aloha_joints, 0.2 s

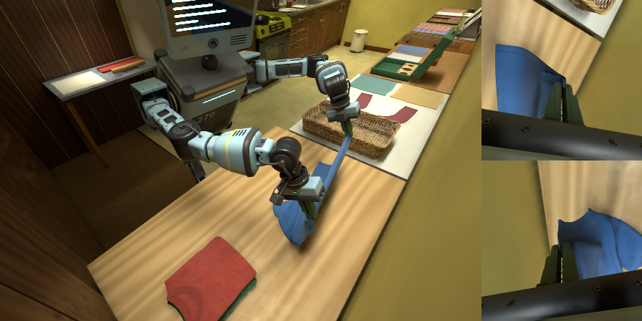R joints 122 10 -82 41 80 -72 -77, 768 -120 210, 45 14 -88, -84 -29 -47, 4. L joints 125 49 -88 96 70 -85 -24, 625 306 210, 45 14 -88, 84 28 47, 4. Torso joints 390. Base. Camera 943 -495 766, -59 45 -67, 63 77 -4
[2.189, 0.851, -1.531, 1.682, 1.227, -1.490, -0.421, 0.04, 2.135, 0.173, -1.433, 0.711, 1.392, -1.249, -1.352, 0.04, 0.390, 0.000, 0.000, 0.000]

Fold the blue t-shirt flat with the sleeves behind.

[2.186, 0.856, -1.536, 1.703, 1.191, -1.485, -0.385, 0.05, 2.130, 0.155, -1.421, 0.670, 1.388, -1.213, -1.393, 0.05, 0.390, 0.000, 0.000, 0.000]
